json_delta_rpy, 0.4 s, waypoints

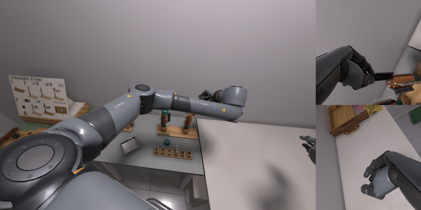R 576 -397 341, 79 31 -54, -8 -81 -58, 17, tips 17 30 124, 25 64 124, 6 63 124, -13 40 66. L 636 27 305, -8 54 -83, -99 -14 1, 2, tips 17 -39 124, 25 -58 124, 6 -56 124, -13 -42 57. Base. Camera 123 36 757, 64 32 -70, 44 -90 0

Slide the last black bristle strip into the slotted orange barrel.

{"right": {"position": {"x": 0.1, "y": -0.4, "z": -0.7}, "grip": 0.17, "thumb": {"thumb_x": 0.7, "thumb_y": 0.2, "thumb_z": 0.0}, "index": {"index_x": -0.2, "index_y": 0.1, "index_z": 0.0}, "middle": {"middle_x": 0.0, "middle_y": -1.0, "middle_z": 0.0}, "ring": {"ring_x": -0.1, "ring_y": -0.1, "ring_z": -0.3}}, "left": {"position": {"x": 2.7, "y": 3.6, "z": -6.0}, "rotation": {"roll": 0.1, "pitch": -0.1, "yaw": 0.1}, "grip": 0.00, "thumb": {"thumb_x": 1.0, "thumb_y": -7.6, "thumb_z": -2.2}, "index": {"index_x": 0.0, "index_y": 2.7, "index_z": -1.0}, "middle": {"middle_x": 0.0, "middle_y": 4.0, "middle_z": -1.8}, "ring": {"ring_x": 0.2, "ring_y": 0.7, "ring_z": 0.5}}, "base": {"forward": 0.1, "left": 0.0, "turn_left": 0.0}}
